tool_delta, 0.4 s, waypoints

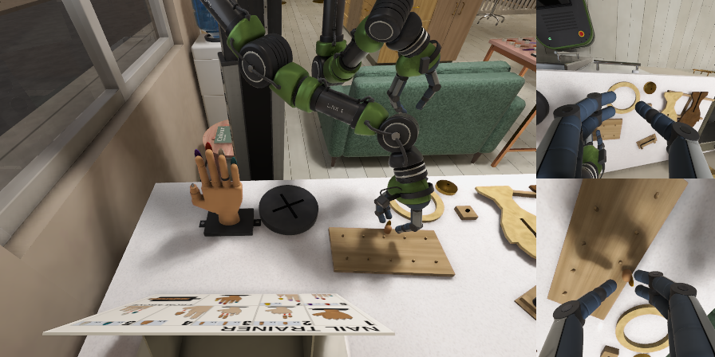R 293 528 386, 0 100 0, -51 0 86, 24, tips 0 -21 146, 12 20 146, -12 20 146. L 358 333 608, 21 98 -1, 98 -21 -1, 26, tips 0 22 145, 12 -21 147, -12 -21 147. Camera 584, -2 69 72, 100 3 0

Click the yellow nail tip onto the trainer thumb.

R500500522500500498499t500499500i500501500m500501500 L499499500500500501501t500500500i500500500m500500500
